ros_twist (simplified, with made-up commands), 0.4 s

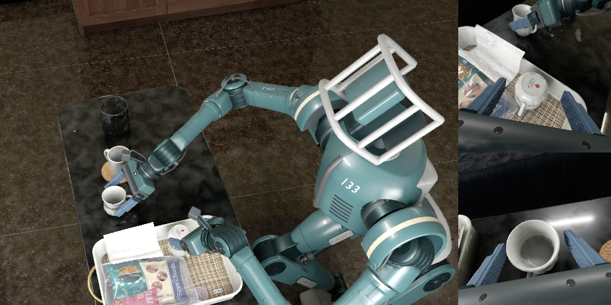R 622 -298 50, 77 7 -64, 9 -100 -1, 89. L 464 -100 101, 32 -69 -65, -91 -42 -1, 86. Camera 717 821 1483, -24 -62 -74, -95 31 5

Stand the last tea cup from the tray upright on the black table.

right_twist: {linear: {x: -0.055, y: -0.005, z: 0.078}, angular: {x: 0.00, y: 0.00, z: 0.00}}
right_gripper: {position: 0.090}
left_twist: {linear: {x: 0.027, y: -0.055, z: -0.096}, angular: {x: 0.00, y: 0.00, z: 0.00}}
left_gripper: {position: 0.086}
